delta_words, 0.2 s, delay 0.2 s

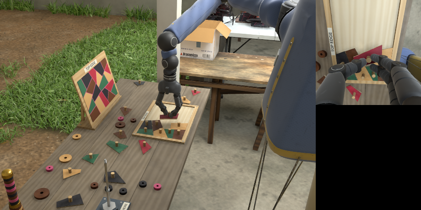R 53 884 1548, -1 100 0, 96 1 -30, 8, tips 0 -16 176, 15 15 178, -15 14 178. Base. Camera 966, 0 48 88, 100 0 0

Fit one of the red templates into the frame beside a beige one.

R right 55 down 20 away 28 cw 4 close 2t500501500i500497499m500500500 B500500500
